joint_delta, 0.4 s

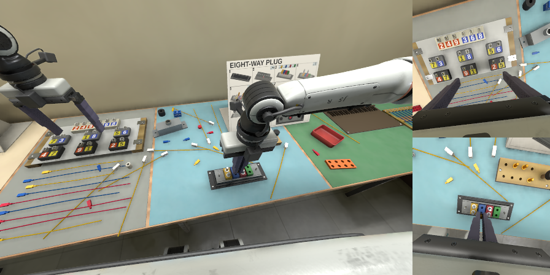R joints 102 39 -105 125 -87 79 80, 348 -131 75, 0 0 -100, 8 -100 0, 7. L joints 120 54 -124 82 108 -84 22, 510 390 147, 0 0 -100, 0 -100 0, 128. Torso joints 283. Base. Head -6 50. Camera 147 -8 485, 64 -6 -76, -10 -100 0

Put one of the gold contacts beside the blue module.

R496499498499494497501493 E500500
